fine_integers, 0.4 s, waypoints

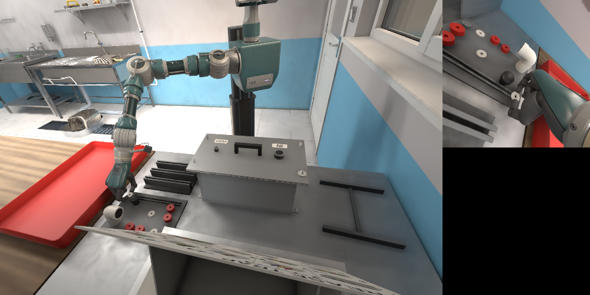R 397 -644 12, 2 0 -100, 86 -50 2, 8, tips 18 30 106, 18 62 108, 6 43 71, -10 40 63, -21 39 57. Base. Camera 1012 -395 587, -80 17 -58, 26 96 -9
39682,-64355,1191,27140,15607,259,808,1825,2970,10631,1821,6214,10777,633,4343,7140,-987,3993,6310,-2112,3916,5665,0,0,0

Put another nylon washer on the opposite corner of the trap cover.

39593,-63411,5345,26010,17331,163,0,1749,3203,10506,1822,5723,10604,634,4348,6660,-982,4045,5859,-2089,3963,5359,-4,-17,2
